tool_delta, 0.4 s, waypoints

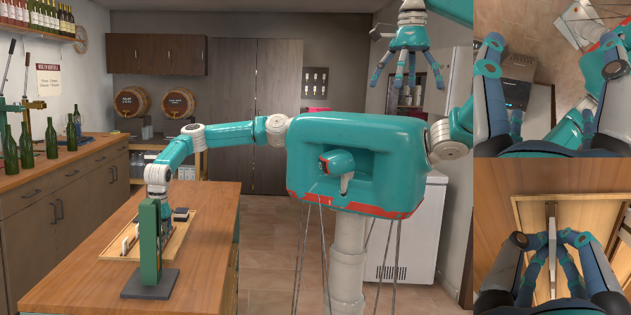R -241 513 1161, 0 100 0, -65 -1 76, 7, tips 0 -10 123, 11 0 122, 0 10 123, -11 0 122. L 393 4 909, 0 100 0, -82 0 58, 126, tips 0 73 123, 73 0 123, 0 -73 123, -73 0 123. Base. Camera 574, 0 20 98, 100 -2 0

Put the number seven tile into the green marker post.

R501499406500500500493t500512493i482500488m500479487r518500489 L500500500 B500500500
